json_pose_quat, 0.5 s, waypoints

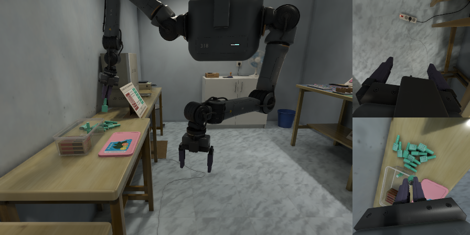R 142 -602 205, 9 -28 -96, -76 60 -24, 14. L 391 -38 14, 0 0 -100, 0 -100 0, 94. Base. Camera 1043 107 408, -91 -30 -29, -31 95 -1
{"right": {"position": [0.142, -0.602, 0.205], "rotation": [0.019, 0.425, -0.893, 0.146], "gripper": 0.014}, "left": {"position": [0.391, -0.038, 0.014], "rotation": [0.000, 1.000, 0.000, 0.000], "gripper": 0.094}, "base": [0.000, 0.000, 0.000]}

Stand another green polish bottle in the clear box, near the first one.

{"right": {"position": [0.157, -0.633, 0.197], "rotation": [-0.027, -0.071, -0.995, 0.069], "gripper": 0.009}, "left": {"position": [0.390, -0.038, 0.014]}}
